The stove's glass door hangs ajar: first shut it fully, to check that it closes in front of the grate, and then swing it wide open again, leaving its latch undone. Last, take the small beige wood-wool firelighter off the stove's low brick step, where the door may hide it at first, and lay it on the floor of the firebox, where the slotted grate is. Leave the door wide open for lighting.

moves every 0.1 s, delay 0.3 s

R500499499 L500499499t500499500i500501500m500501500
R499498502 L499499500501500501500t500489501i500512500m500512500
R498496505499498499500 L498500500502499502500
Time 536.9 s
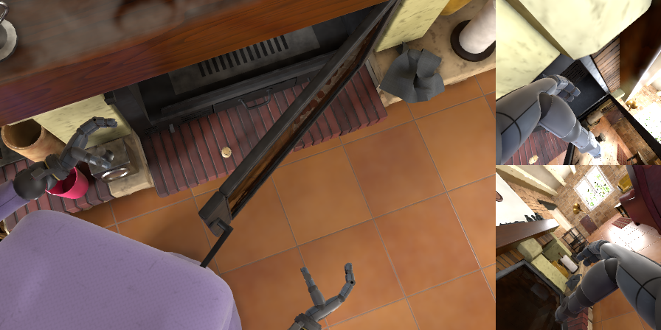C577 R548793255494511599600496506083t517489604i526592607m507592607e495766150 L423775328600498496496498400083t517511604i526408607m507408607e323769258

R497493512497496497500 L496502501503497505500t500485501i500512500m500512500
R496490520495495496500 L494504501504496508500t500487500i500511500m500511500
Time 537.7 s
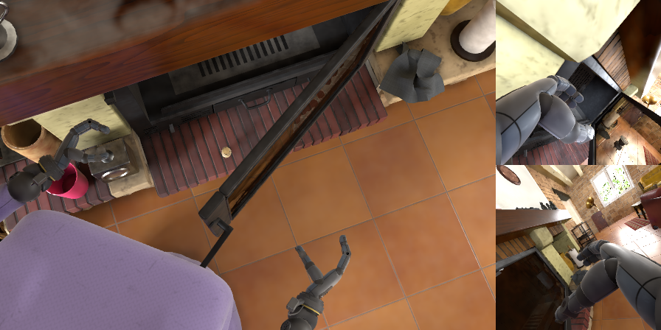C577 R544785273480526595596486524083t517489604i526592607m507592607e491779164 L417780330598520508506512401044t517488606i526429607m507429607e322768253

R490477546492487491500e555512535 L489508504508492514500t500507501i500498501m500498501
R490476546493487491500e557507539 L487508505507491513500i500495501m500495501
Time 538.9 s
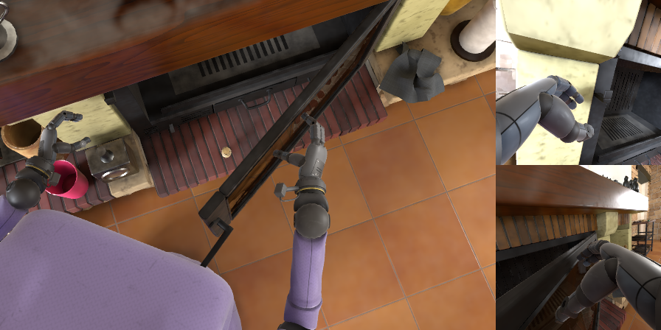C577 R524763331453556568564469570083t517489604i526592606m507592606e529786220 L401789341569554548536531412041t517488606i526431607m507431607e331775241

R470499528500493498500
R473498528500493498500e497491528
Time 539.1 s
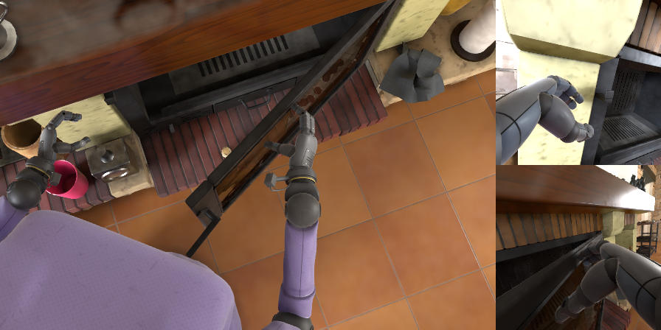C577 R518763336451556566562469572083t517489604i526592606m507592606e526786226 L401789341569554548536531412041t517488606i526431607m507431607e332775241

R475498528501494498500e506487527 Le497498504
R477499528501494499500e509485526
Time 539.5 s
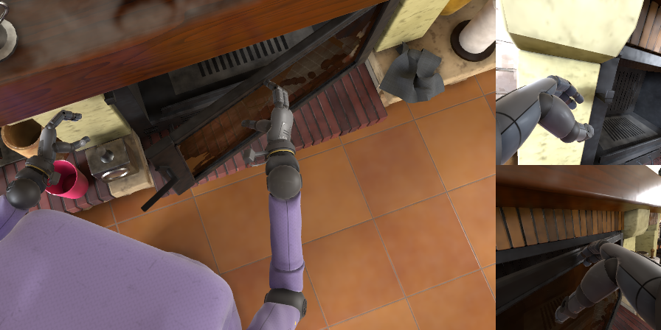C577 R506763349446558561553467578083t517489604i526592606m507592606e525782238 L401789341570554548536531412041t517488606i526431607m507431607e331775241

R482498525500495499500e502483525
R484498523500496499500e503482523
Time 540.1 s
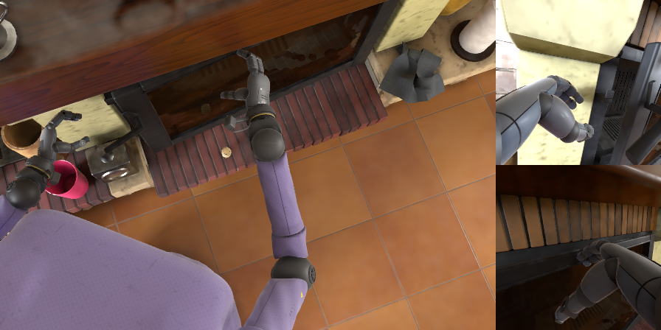C577 R493763367440559554542465584083t517489604i526592606m507592606e528771254 L401789341570554547536531412041t517488606i526431607m507431607e331775241

R491498514500497499500
R494498510
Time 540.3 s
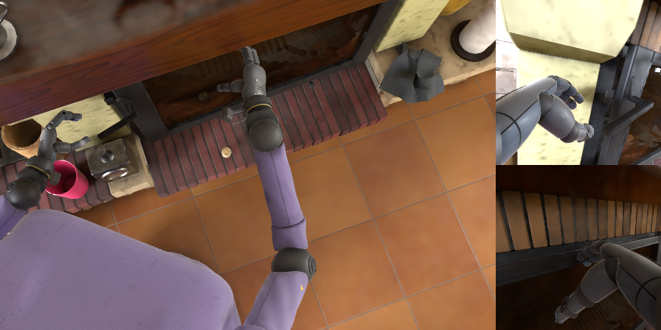C577 R491763371440560553540465585083t517489604i526592606m507592606e527768258 L401789341570554547536531412041t517488606i526431607m507431607e331775241

R493499507
Ri500505499
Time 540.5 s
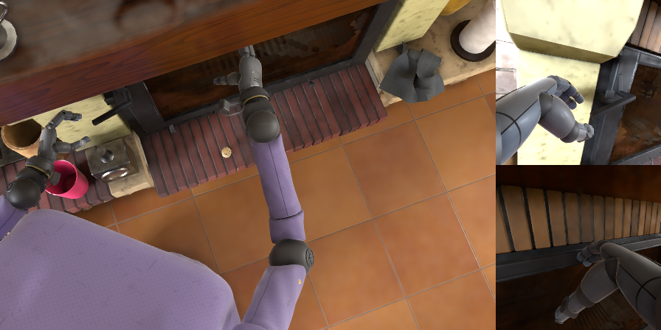C577 R490763374439560552538464585083t517489604i526590607m507590607e526765261 L401789341570554547536531412041t517488606i526431607m507431607e331775241

Ri500508499
R491501504499497499500i500510499
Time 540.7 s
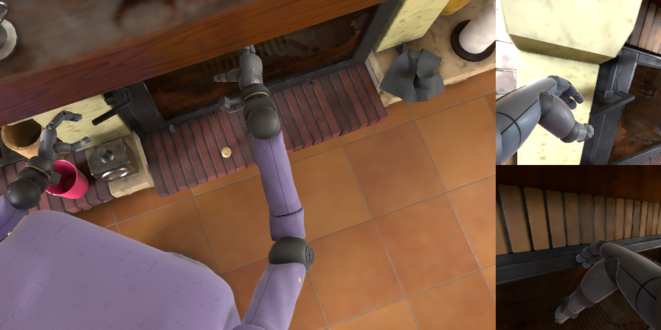C577 R491763375440560553539464585081t517489604i526586607m507586607e526765262 L401788340570554547536531412041t517488606i526431607m507431607e331775241

R492501503i500511498
Ri500513498
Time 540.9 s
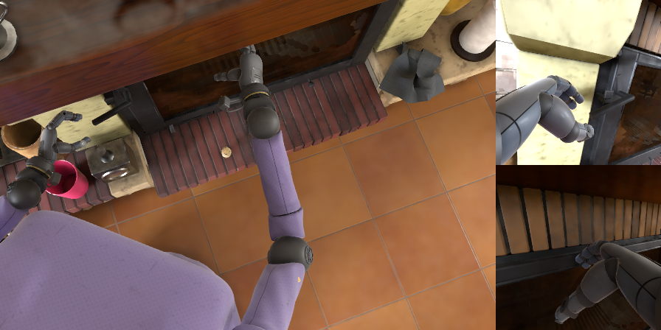C577 R491763375440559554539463584081t517489604i526585607m507585607e525765262 L401788341570554548536531412041t517488606i526431607m507431607e331775242

Ri500514497
Ri500515497
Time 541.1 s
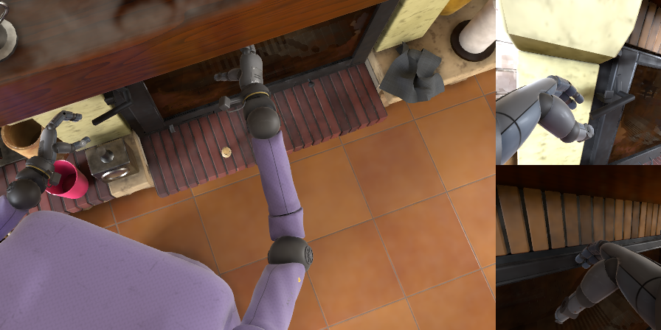C577 R491763375440559554539463584081t517489604i526585607m507585607e526765262 L401788341570554548536531412041t517488606i526431607m507431607e331775242

Ri500516497 L499499500
R491500504i500517496
Ri500518496 L498499500
Ri500519495
Ri500520495 L499499500
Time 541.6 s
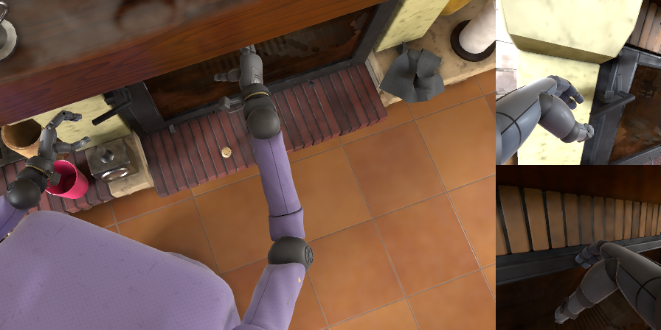C577 R491763375440559554539463584081t517489604i526586607m507586607e526765262 L401788341570554548536531412041t517488606i526431607m507431607e331775242

Ri500521494
R492500503i500522494 L500499501
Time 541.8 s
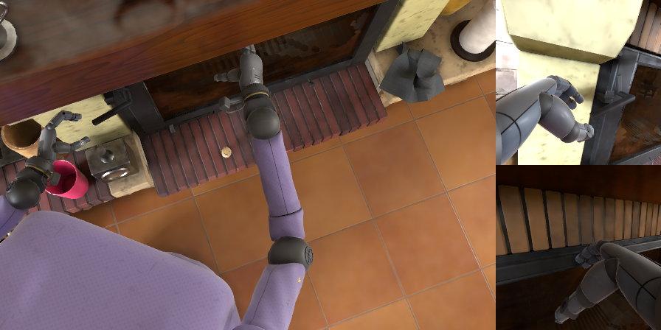C577 R491763375440559554539463584082t517489604i526586607m507586607e525765262 L401788341570554548536531412041t517488606i526431607m507431607e330775242

R493499499i500523493 L502496503499498499500
R496496493t500506501i500505498m500497499 L506494506498497498500
R502491484499496499500t500510501i500499499m500496499 L512496509498498497500
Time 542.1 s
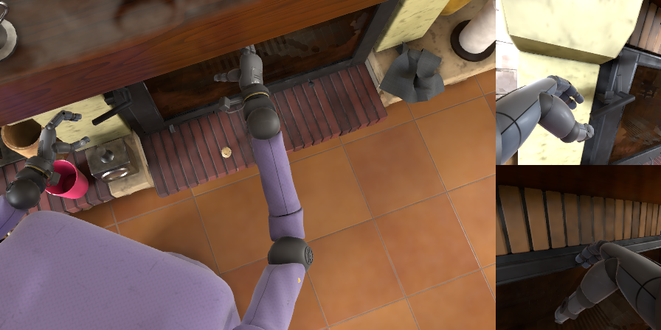C577 R491763374440559554539463584082t517489604i526587607m507587607e526765261 L401788341570554548536531412041t517488606i526431607m507431607e330775242

R508486477501493497500i500489500m500489500 L515501512498498498500t500493500i500505500m500505500
R510484483503489494500i500494501m500493501 L517506511
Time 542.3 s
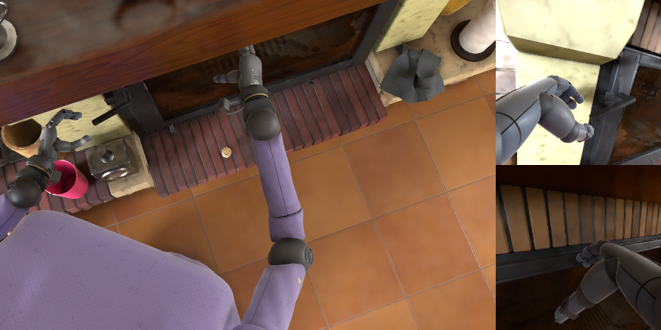C577 R490763373439560553538463585083t517490604i526593606m507592606e526766261 L402787342569554548538529412041t517488606i526431607m507431607e332776243

R508482495505488492500i500494500m500494500 L517509510i500505500m500505500
R505486499508491490500t500506501i500496500m500498500 L513509509t500495500i500505500m500505500
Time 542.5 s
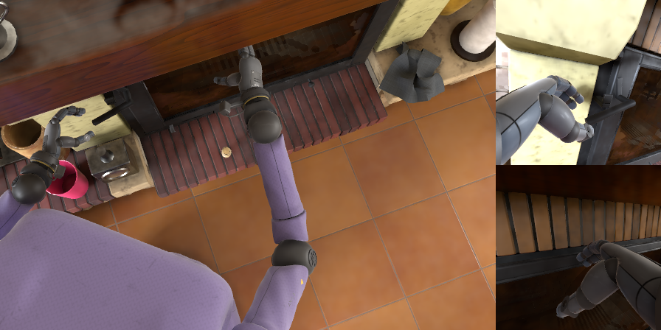C577 R491760369438560550533462586074t517497605i526587606m507587606e531766258 L405788345569553548540527413040t517488606i526432607m507432607e335779247

R502490499511494488500t500501500i500498500m500498500 L509506506t500495500i500505500m500505500
R500492499512496487500 L505502502i500505500m500505500
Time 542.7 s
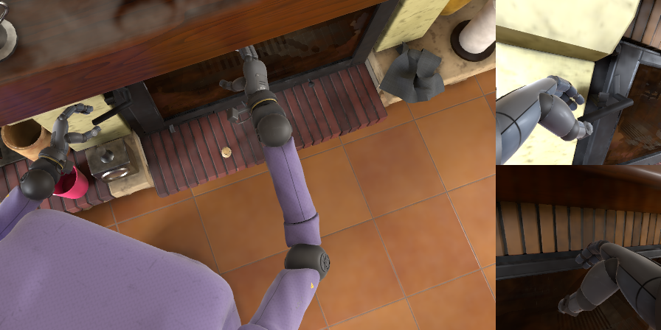C577 R494756368438563547521455587068t517499605i526583606m507583606e537761258 L410790348569553548540527413030t517482606i526436607m507436607e339782249

R499492498512497488500t500498500 L501500500t500495500i500505500m500505500
R499493498511497489500 Lt500495500i500505500m500505500
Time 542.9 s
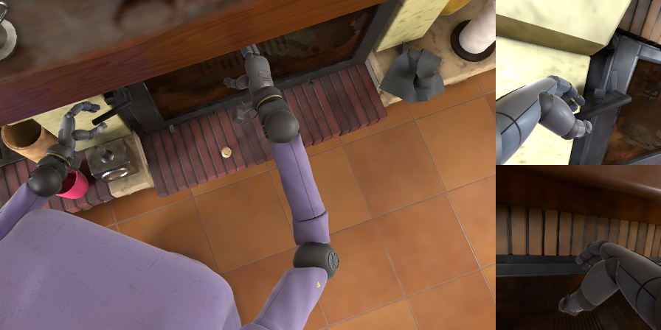C577 R494755368441564549514449585064t517501606i526581606m507582606e539759258 L412792349569553548540527413026t517480606i526439607m507439607e342783250

R500494499509498491500e507492500 Li500505500m500505500
R500496499506499494500 Lt500500499i500505500m500505500
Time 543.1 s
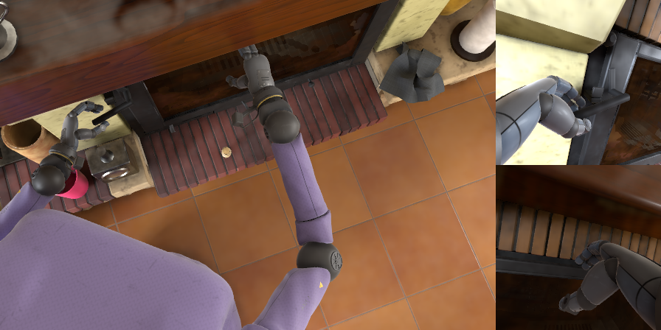C577 R494753368447565554505438579066t517500605i526581606m507581606e540758258 L412792349569553548540527413019t517477606i526442607m507442607e342784250

R500497498503499497500 Li500505500m500505500
R499498499502499498500 L500498500i500505500m500505500
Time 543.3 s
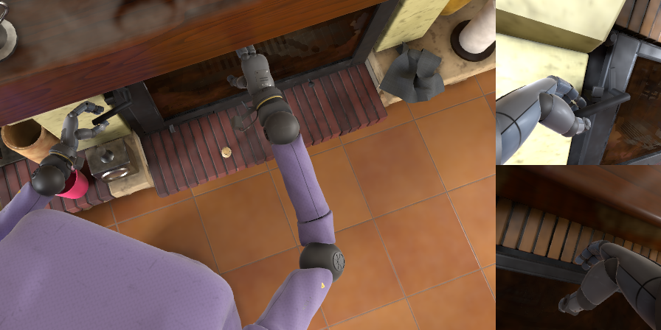C577 R495753368450565558500433575066t517499606i526581606m507581606e542757258 L412792349569553548540527413015t517476606i526445607m507445607e342783250

Li500505500m500505500
Li500505500m500505500
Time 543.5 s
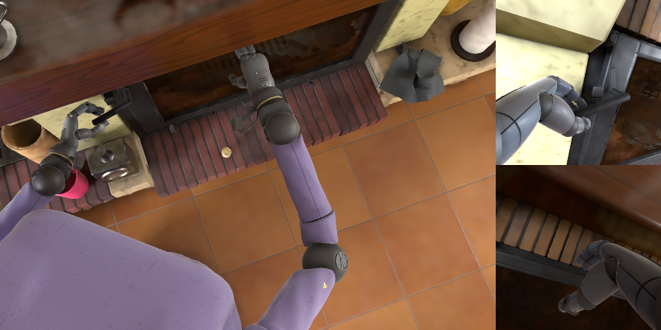C577 R494752368451565558499433574066t517499606i526581607m507581607e543756258 L412792349569553548540527413014t517477606i526447607m507447607e342783250

Li500505500m500505500
Lt500494499i500503498m500502499
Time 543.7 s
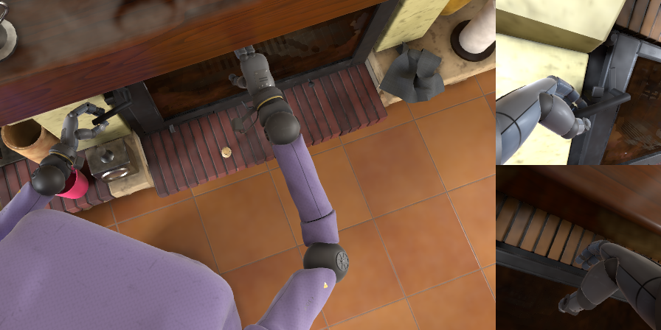C577 R494752368451565559498432573066t517499606i526581607m507581606e543756258 L412792350569553548540527413011t517478605i526451607m507451607e342783250

Lt501484496i500508495m500504497
R499498497 L501498498t502476492i500513492m500506496
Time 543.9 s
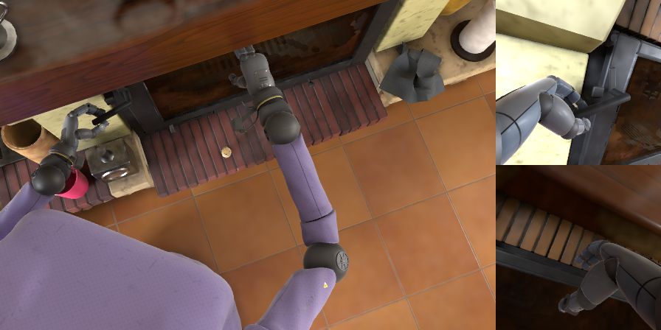C577 R494752368451565559498432573066t517499606i526581607m507581607e543756258 L412792350569553549541527413009t517478605i526453607m507453607e342783250

R499497497 Lt503476491i500514491m500507496
L500497498t503475490i500516490m500508496
Lt504473488i500518489m500509495
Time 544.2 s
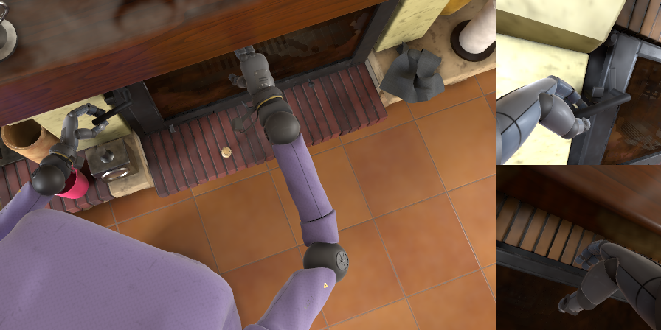C577 R494752368451565559498432573066t517499606i526581607m507581607e543756258 L412792350569553548540527413007t517475605i526453606m507453606e342784250

Lt504472487i500519488m500510495
hold
